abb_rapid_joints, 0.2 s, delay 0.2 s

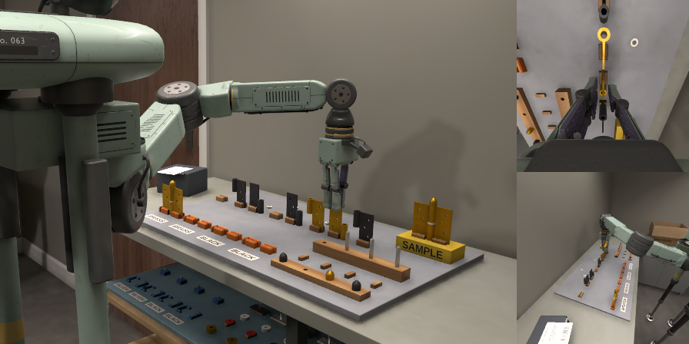R joints -33 112 86 90 68 94 38, 744 -132 101, 0 0 -100, 99 -10 0, 18. Torso joints 618. Base. Camera -294 -798 425, 74 64 -21, 66 -75 2
MoveAbsJ [-33.2,111.5,86.2,89.5,68.4,93.7,38.1], vmax, fine, tool0;
g_MoveTo 18.0;
Set_torso [618.2];
Set_base [0.0,0.0,0.0];

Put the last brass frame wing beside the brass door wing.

MoveAbsJ [-33.7,110.4,87.0,90.9,69.4,92.3,37.6], vmax, fine, tool0;
